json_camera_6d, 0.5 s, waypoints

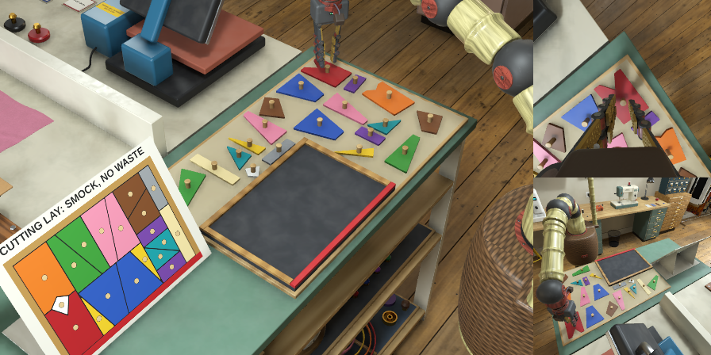R 165 -331 2196, 1 73 69, 96 -20 20, 25. Base. Camera 1354, -1 -72 -69
{"arm": {"position": [0.165, -0.331, 2.196], "rotation": [-0.283, -0.658, 0.698, 0.959, -0.201, 0.200], "gripper": 0.025}, "base": [0.000, 0.000, 0.000]}

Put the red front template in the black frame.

{"arm": {"position": [0.167, -0.313, 2.211], "rotation": [-0.283, -0.658, 0.698, 0.959, -0.200, 0.201], "gripper": 0.025}, "base": [0.000, 0.000, 0.000]}
